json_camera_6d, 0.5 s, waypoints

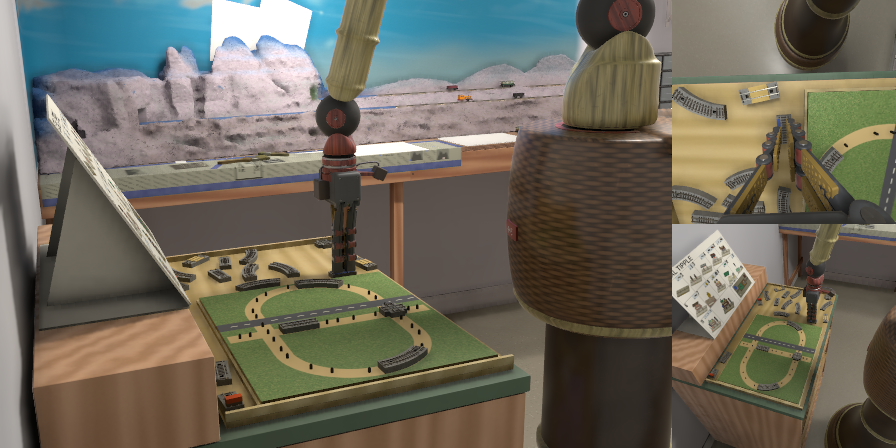R 11 71 1429, 2 97 25, 37 22 -90, 8. Base. Camera 468, -3 -97 -25
{"arm": {"position": [0.011, 0.071, 1.429], "rotation": [0.929, -0.114, 0.351, 0.368, 0.223, -0.903], "gripper": 0.008}, "base": [0.000, 0.000, 0.000]}

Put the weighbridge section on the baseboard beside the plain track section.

{"arm": {"position": [0.010, 0.061, 1.428], "rotation": [0.929, -0.113, 0.352, 0.369, 0.226, -0.901], "gripper": 0.009}, "base": [0.000, 0.000, 0.000]}
